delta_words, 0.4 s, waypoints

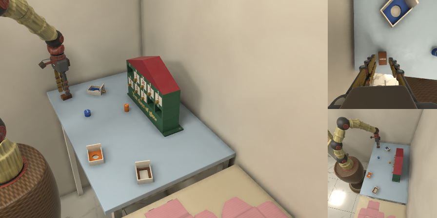R -498 829 1309, 0 100 0, 64 0 -77, 42. Base. Camera 881, 1 59 81, 100 -1 0

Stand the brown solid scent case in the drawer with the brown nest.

R right 1 down 14 tipaway 0 close 16 B500500500
